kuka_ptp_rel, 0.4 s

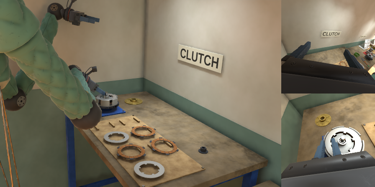R joints 36 -7 -71 78 -20 -87 -101, 742 308 908, 78 -13 -61, -15 -99 1, 22. L joints 19 11 24 125 66 -85 151, 720 351 1298, 74 -65 -18, -66 -75 2, 110. Torso joints 885. Camera -54 -1024 1416, 59 74 -31, 79 -61 4

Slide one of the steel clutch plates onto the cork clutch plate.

R: PTP_REL {A1 -0.02, A2 -0.05, A3 -0.05, A4 -0.25, A5 -0.03, A6 0.09, A7 0.08}
R: GRIP(37.1)
